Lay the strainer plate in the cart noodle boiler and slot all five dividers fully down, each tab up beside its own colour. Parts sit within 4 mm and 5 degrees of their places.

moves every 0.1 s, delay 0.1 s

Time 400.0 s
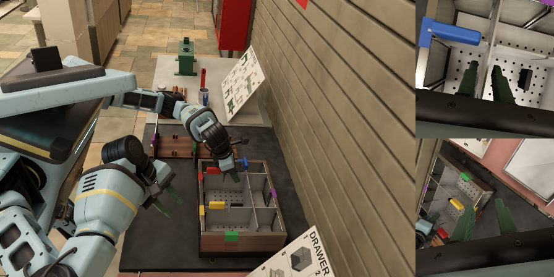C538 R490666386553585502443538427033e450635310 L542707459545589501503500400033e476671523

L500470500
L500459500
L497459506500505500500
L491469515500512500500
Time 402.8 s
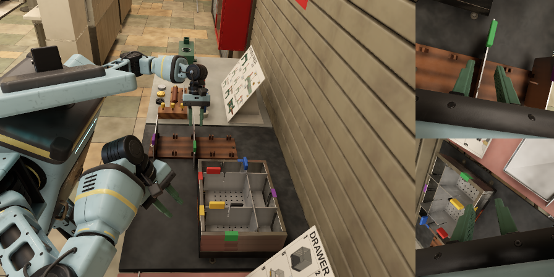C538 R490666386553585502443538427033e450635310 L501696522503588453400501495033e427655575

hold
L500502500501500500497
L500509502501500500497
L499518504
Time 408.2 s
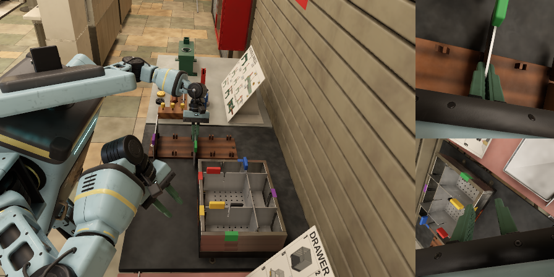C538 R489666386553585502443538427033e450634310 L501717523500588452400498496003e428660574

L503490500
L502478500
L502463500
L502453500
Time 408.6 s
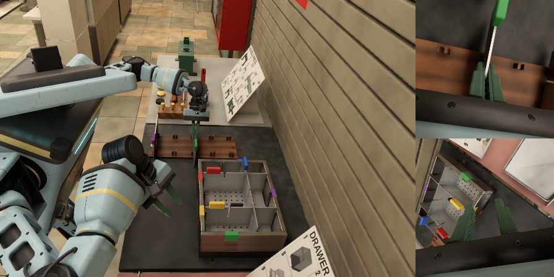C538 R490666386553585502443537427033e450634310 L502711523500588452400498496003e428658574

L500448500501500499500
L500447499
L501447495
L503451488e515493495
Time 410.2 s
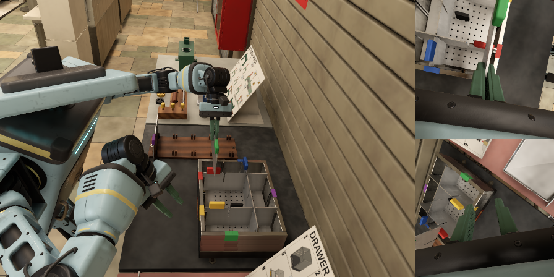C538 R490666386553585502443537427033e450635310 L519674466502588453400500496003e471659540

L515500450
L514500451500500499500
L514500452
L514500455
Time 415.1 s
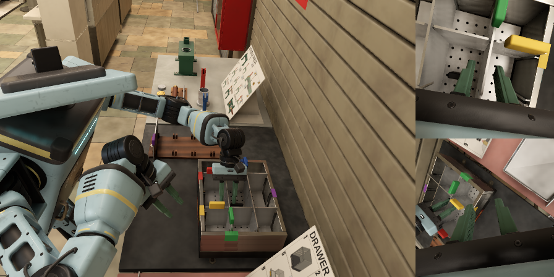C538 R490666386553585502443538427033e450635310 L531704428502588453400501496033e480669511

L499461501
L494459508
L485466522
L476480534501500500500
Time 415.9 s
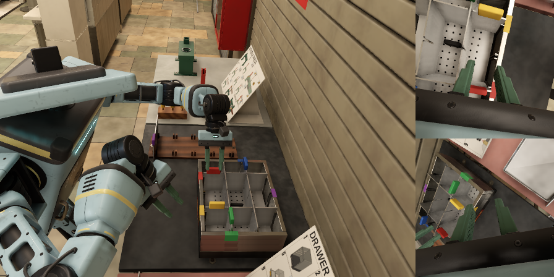C538 R490666386553585502443538427033e450635310 L515685450503588453400501496033e472664536

L468501544501500501500
L468501544
L469501544
L469501544e461490541
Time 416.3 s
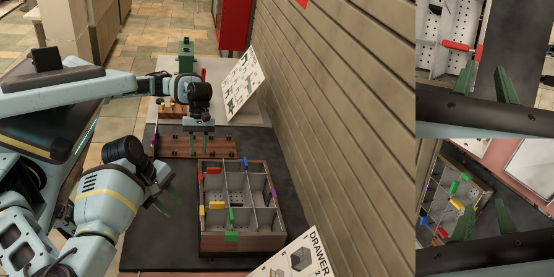C538 R490666386553585502443538427033e450635310 L501686469503589454400501495033e458664555

L469501544
L469500544501501500500
L469501543
L469500543501500501500
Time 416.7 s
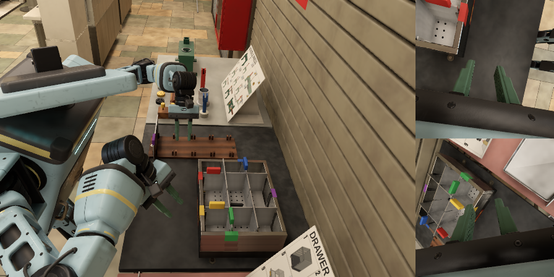C538 R490666386553585502443538427033e450635310 L487686488503589454400501496033e437657571

L469500543
L469501543
L469504543
L470508543
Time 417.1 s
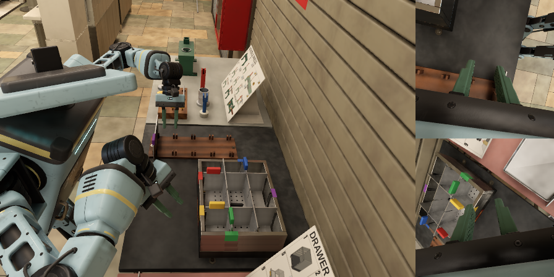C538 R490666386553585502443538427033e450635310 L473687507503589455400501495033e410641579

L472512540
L475515535501500501500e457474496
L480515529
L485513522
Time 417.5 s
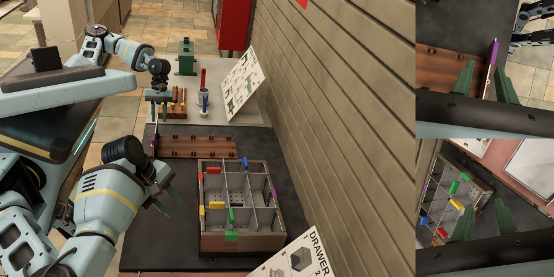C538 R490666386553585502443538427033e450635310 L462693523503589455400501495033e390629577

L489511516
L493507510
hold
hold
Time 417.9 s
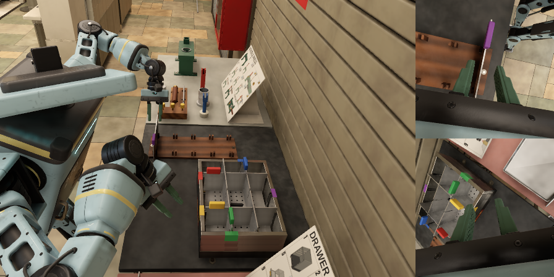C538 R490666386553585502443538427033e450635310 L458696527502589455400500495033e386626576

hold
hold
L500508502500501500497
L500519505500501500497
L501529506
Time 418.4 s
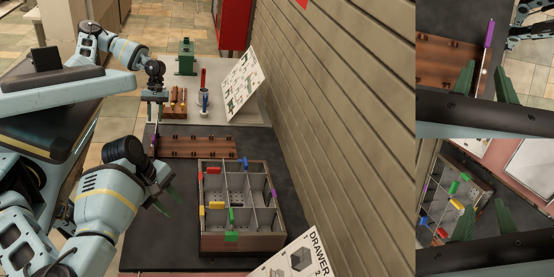C538 R490666386553585502443538427033e450635310 L458698528502590455400500496030e387627576

L501535506
L500533504
L500526502
L500518501
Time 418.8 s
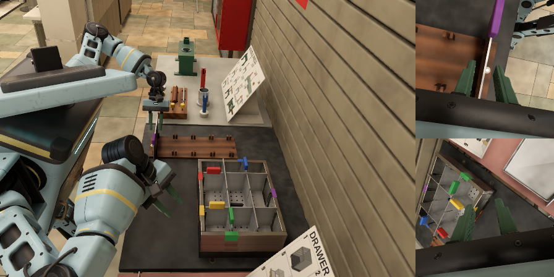C538 R490666386553585502443538427033e450635310 L458712530502589455400500496030e392629578

L500512500
L500506500
hold
L500500500
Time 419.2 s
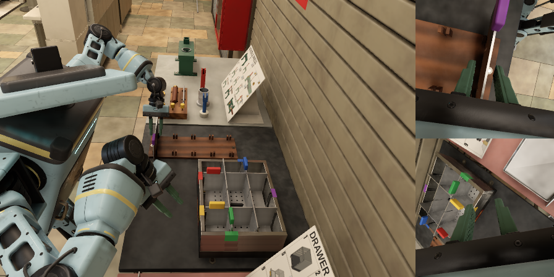C538 R490666386553585502443538427033e450635310 L458717530502590456400500496030e393630578

L500500500500500500470
hold
hold
hold
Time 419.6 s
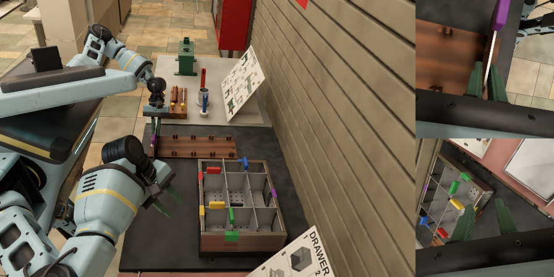C538 R490666386553585502443538427033e450635310 L458717530502590456400500496003e393630578

hold
hold
L500489500
L500477500
L500464500
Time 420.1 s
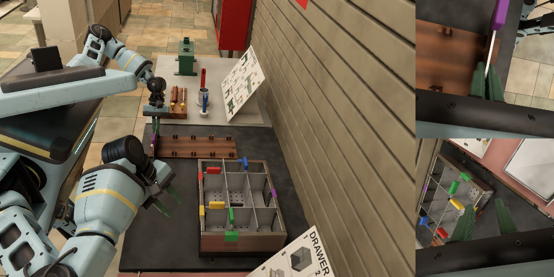C538 R490666386553585502443537427033e450635310 L458714530502590456400500496003e392629577

L500454500e482492496
L500447500e482494496
L501445499e487494496
L505446494500497500500e494497498
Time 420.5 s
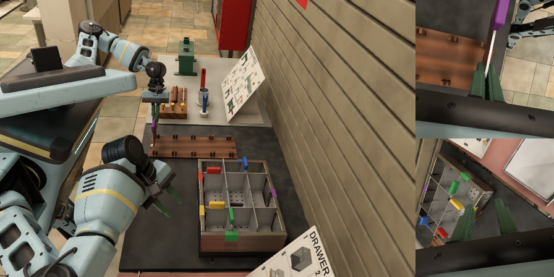C538 R490666386553585502443538427033e450634310 L458693530502590456400500496003e384625575

L511452488500494500500
L521464476499489500500
L530479466499484500500
L535491461500482500500
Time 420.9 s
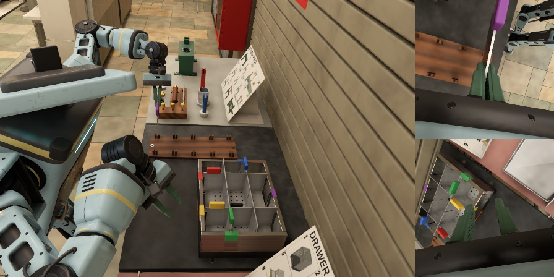C538 R489666386553585502443538427033e450634310 L465675523507590456401500483003e392628577

L536498460500481499500
L536500461499481499500
L536500461499481499500
L536501461499480500500e572551479
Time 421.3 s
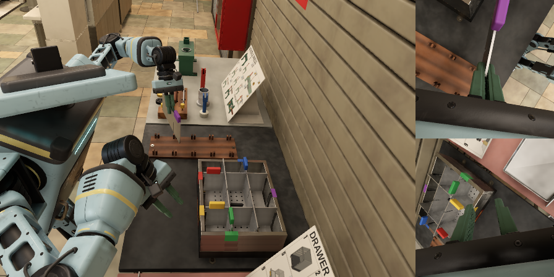C538 R490666386553585502443537427033e450634310 L481673506519590460410500457003e420648577

L536500460500480500500e568537471
L536499459500480499500
L535499460500481499500
L534501461499481500500
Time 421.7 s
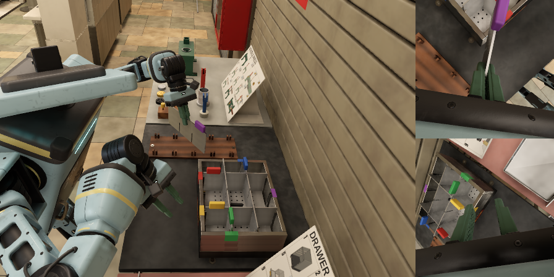C538 R490666386553585502443538427033e450634310 L497673488530590468427500432003e449661563

L534500461499481500500
L535501461500481500500
L535501461500481499500
L534500461500481499500e532491456
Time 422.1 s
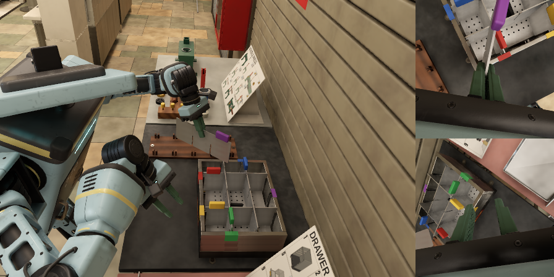C538 R490666386553585502443537427033e450634310 L513674471538590477449500414003e468663543

L533500462500481500500e528483458
L534500462500481500500e525485455
L534501462500481500500
L534501463500481500500
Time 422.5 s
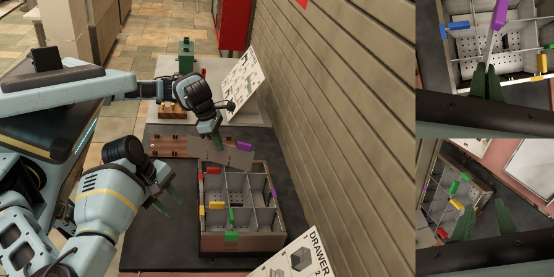C538 R490666386553585502443537427033e450635310 L528674454542590489476500403003e480657522

L531502466500483499500
L525507472500486499500
L519511479500489499500
L512515489500494500500
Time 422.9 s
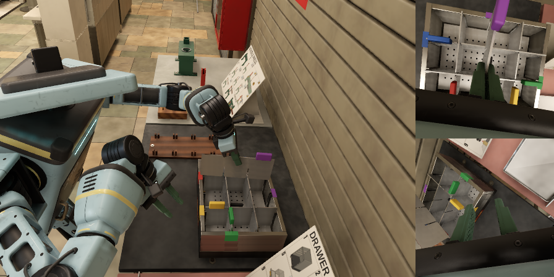C538 R490666386553585502443538427033e450635310 L540675440544590500500500400003e484654504

L505516497
L501511501
hold
hold
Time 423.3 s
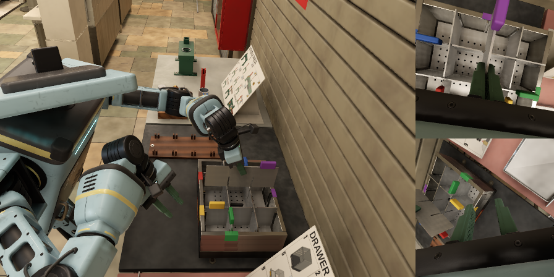C538 R490666386553585502443537427033e450635310 L542681439544590502503500400003e484656503

hold
L500506500500499501500
L501513501500499502500
L501513500500500502500
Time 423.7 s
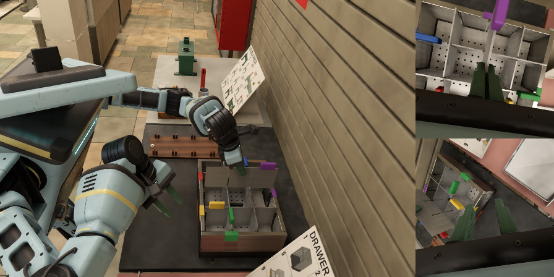C538 R490666386553585502443538427033e450635310 L542683439542591502504500400003e484657503

L501509500499500502500
L500507500
L500507500500500501500
L500507500
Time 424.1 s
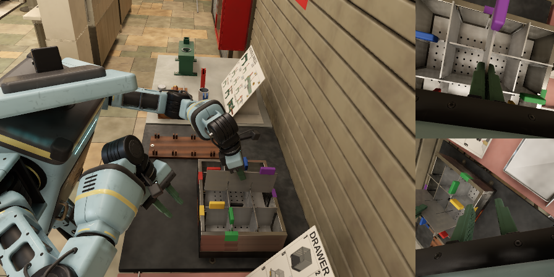C538 R490666386553585502443538427033e450635310 L543687439540592501504500400003e483659502

L500506500
L501504500
L501503500
L500503500500500498500
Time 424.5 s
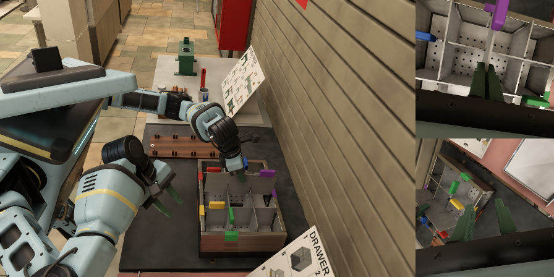C538 R490666386553585502443538427033e450635310 L543690439540592501504500400003e483660502

L499504500500500497500
L499506500500500497500
L499508500500500497500
L499509500
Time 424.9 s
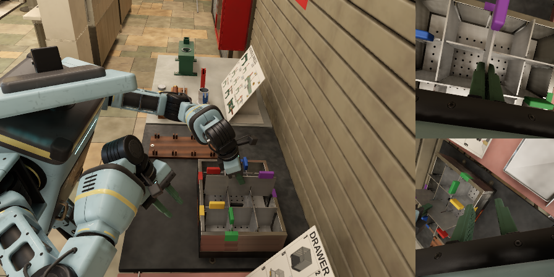C538 R490666386553585502443538427033e450635310 L542692438544590501504499400003e483663504

L499510501
L500512500
L500513500
L500513500
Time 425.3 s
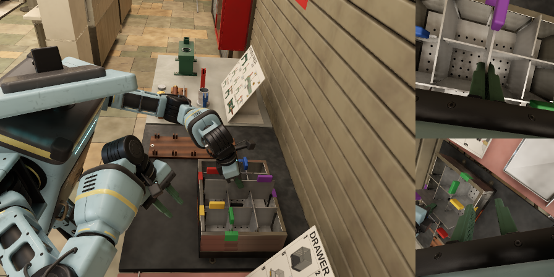C538 R490666386553585502443538427033e450635310 L542698439544590501504499400003e482665505

L500514500
L500514500
L500513500
L500511500
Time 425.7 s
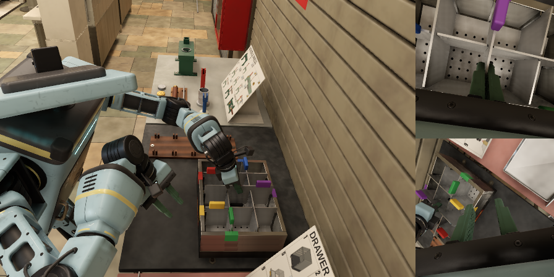C538 R490666386553585502443538427033e450635310 L542704439544590501504499400003e481668505

L500509500
L500506500
L500503500
L500501500
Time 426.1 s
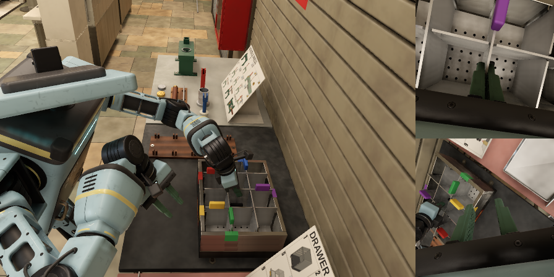C538 R490666386553585502443538427033e450635310 L542707439544590501504499400003e481670505

hold
hold
L500502500500500500514
hold
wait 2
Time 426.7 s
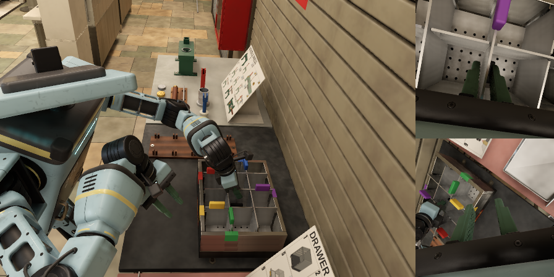C538 R490667386553585502443537427033e450635310 L542707439544590501504500400017e481670505

L500494499500500500527
L500485500
L500474500
L499464501
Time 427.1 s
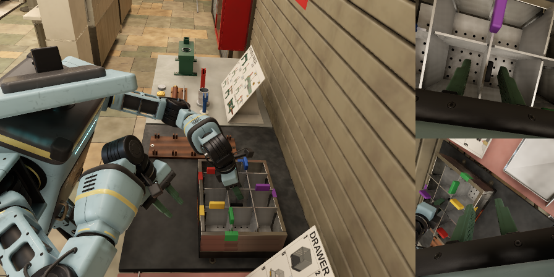C538 R490666386553585502443538427033e450635310 L542701439544590501504500400044e481667505

L494458503
L486457508
L477463514
L469470520e499480527
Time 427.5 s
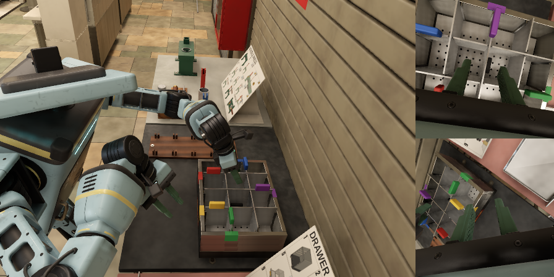C538 R490666386553585502443538427033e450635310 L536683442544590501504499400044e483659509

L464476522e497471534
L464479522500500500500e495465535
L467483520e493465531
L472486517e492468525
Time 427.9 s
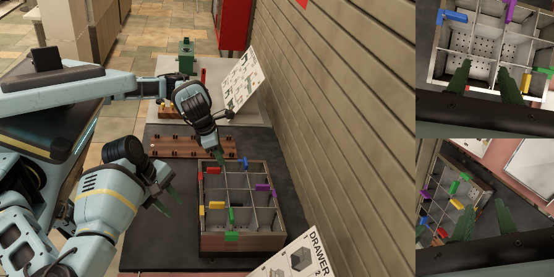C538 R490667386553585502443538427033e450635310 L521674451545589501504499400044e480646523

L478488513e493476517
L484492510e495488511
L490495506e497494507
hold
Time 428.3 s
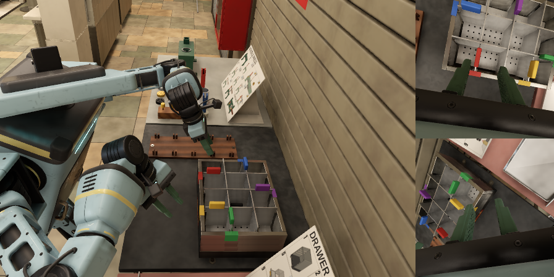C538 R490666386553585502443538427033e450635310 L514670455545589501504499400044e478639529

L499500501
hold
hold
hold
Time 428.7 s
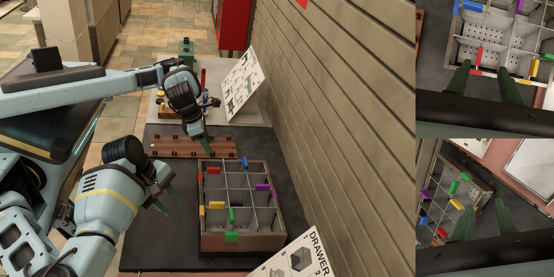C538 R490666386553585502443538427033e450635310 L513670455544590501504499400044e478639529

hold
hold
hold
hold
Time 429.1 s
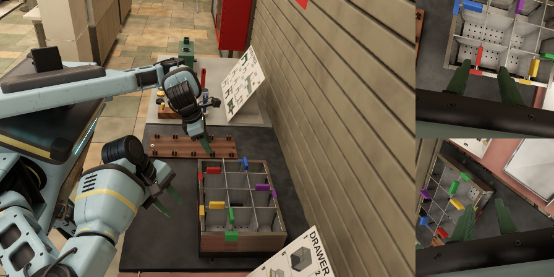C538 R490666386553585502443538427033e450635310 L513670455544590501504499400044e478639529

done
